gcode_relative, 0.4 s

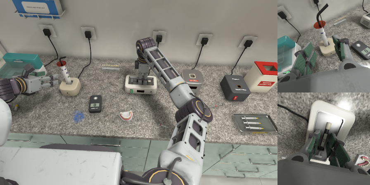R 685 -218 69, -1 0 -100, -100 0 1, 27. L 535 235 194, 82 -19 -54, -22 -98 1, 60. Camera 11 -194 743, 65 -1 -76, 4 -100 4

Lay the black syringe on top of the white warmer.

T1 G91 G1 X-2.9 Y-4.7 Z26.1 A0.0 B0.0 C0.0 S27.5
